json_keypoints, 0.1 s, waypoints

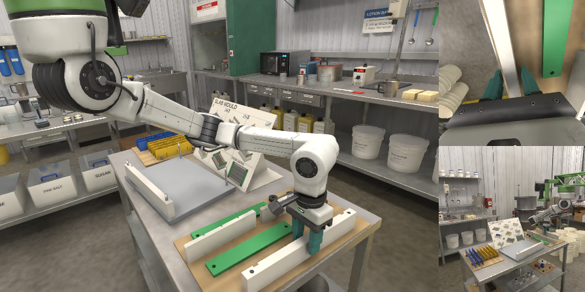R 704 -219 51, 0 0 -100, 2 100 0, 40. Base. Camera 301 -525 526, 46 79 -39, 84 -53 -7
{"arm": {"points": [704.2, -218.8, 170.9, 703.7, -248.6, 50.9, 705.0, -189.0, 50.9]}, "base": [0.0, 0.0, 0.000]}

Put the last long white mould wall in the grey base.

{"arm": {"points": [703.4, -218.8, 171.5, 703.4, -228.8, 51.5, 703.8, -208.8, 51.5]}, "base": [0.2, 0.1, 0.000]}
